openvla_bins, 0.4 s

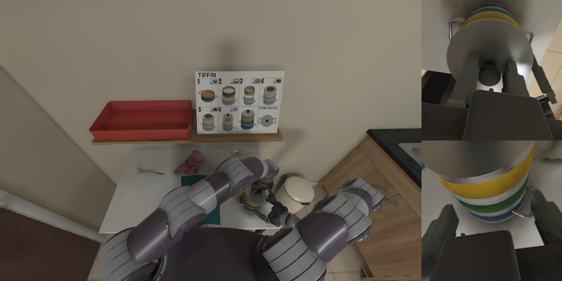R 279 354 848, -53 -9 84, 77 -47 43, 94. L 242 266 820, 0 66 75, 100 -1 1, 33. Base. Head 0 48. Camera 944, 0 -67 -74

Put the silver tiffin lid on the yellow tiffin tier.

127 127 129 128 128 128 255 128 128 128 128 128 128 87 128 128 128 128 128
